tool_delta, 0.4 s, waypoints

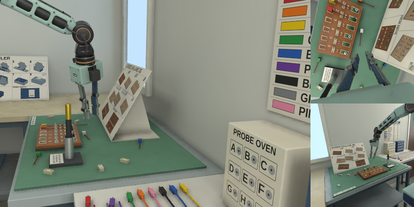R -222 246 1040, 3 97 25, 62 -22 76, 26. Base. Camera 374, 1 20 98, 100 -3 0

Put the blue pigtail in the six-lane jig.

R402552540492515562500 B500500500
